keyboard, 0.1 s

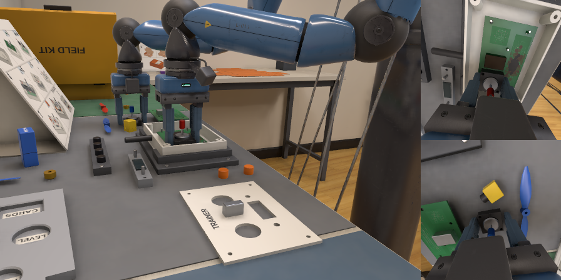R -207 222 878, 0 100 0, -93 0 -36, 54. L -51 195 635, 0 100 0, 93 0 36, 43. Base. Camera 238, 1 30 95, 100 -3 0

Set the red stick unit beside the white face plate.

R> r9 L> r7 x10
